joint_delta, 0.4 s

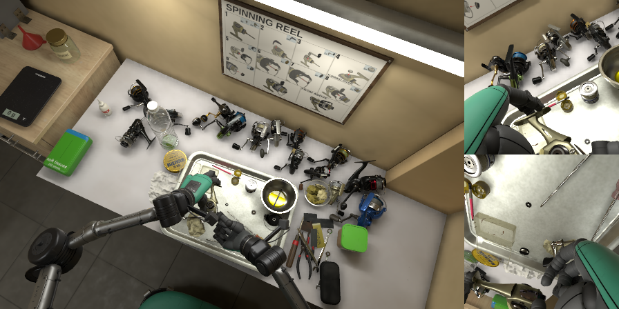R joints 57 44 -58 107 85 -46 156, 532 21 142, 34 94 4, -5 6 -100, 8, tips 18 31 106, 18 63 108, 7 43 73, -10 41 64, -22 40 57. L joints 68 33 -54 105 41 -83 59, 574 55 150, -1 -20 -98, -100 0 1, 82, tips 15 1 126, 23 -96 127, 6 -97 125, -10 -43 56, -22 -41 51. Torso joints 200. Base. Camera 399 -78 1039, 34 12 -93, 35 -94 0

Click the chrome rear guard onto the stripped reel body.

R494511504507506501494501t500500500i500500500m500501500r500499502l500500502 L500500500500501499500485t501462499i499521501m500521499r500500500l501501501
